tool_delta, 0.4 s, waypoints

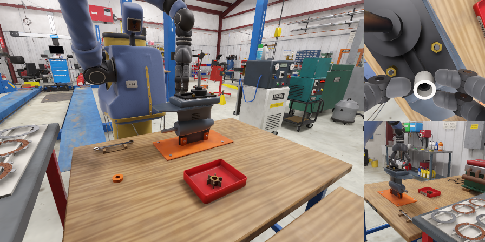R 5 117 723, -1 100 0, -7 0 -100, 27, tips 0 -28 159, 15 22 160, -15 22 160. Camera 384, 1 33 94, 100 -2 0

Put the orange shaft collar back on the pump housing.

R500500500500500500513t500495500i500509500m500508500
